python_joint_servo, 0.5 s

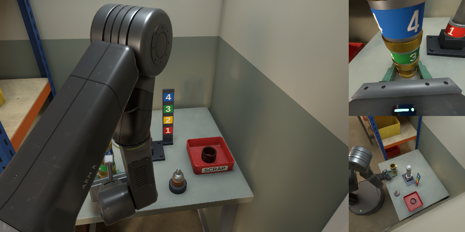R joints 30 69 105 131 56 5, 547 -73 16, 83 24 -50, 28 -96 0, 54. Torso joints 476. Base. Camera 18 -216 605, 82 -10 -56, -11 -99 3
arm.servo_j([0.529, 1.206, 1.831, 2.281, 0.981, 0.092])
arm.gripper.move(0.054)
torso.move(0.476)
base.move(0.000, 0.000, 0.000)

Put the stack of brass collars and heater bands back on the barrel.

arm.servo_j([0.517, 0.947, 1.908, 2.185, 0.866, 0.271])
arm.gripper.move(0.044)
